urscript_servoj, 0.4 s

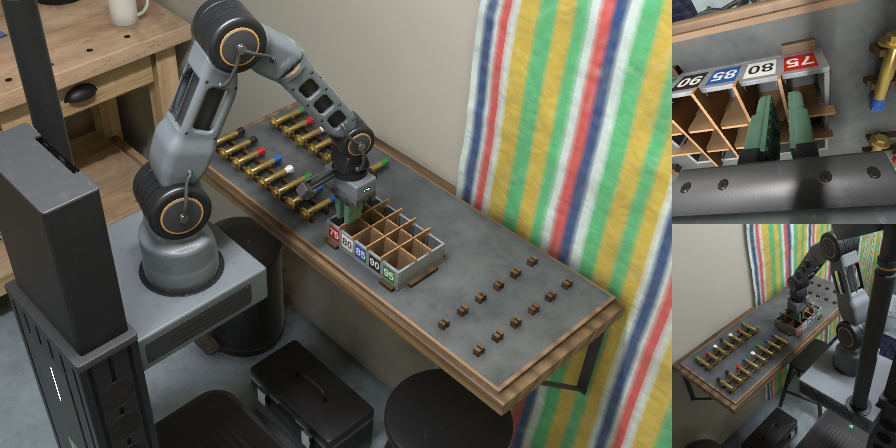R joints 16 17 128 0 35 -16, 396 -96 98, 0 0 -100, 1 100 0, 12. Torso joints 541. Base. Camera -535 -1077 1216, 51 56 -65, 74 -67 1
servoj([0.2796, 0.3030, 2.2337, 0.0061, 0.6049, -0.2741])
rq_move(222)
set_torso([0.541])
set_base([0.000, 0.000, 0.0000])

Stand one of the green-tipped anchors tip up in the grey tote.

servoj([0.1350, 0.3860, 2.0027, -0.0064, 0.7551, -0.1206])
rq_move(214)
set_base([0.000, 0.000, -0.0006])
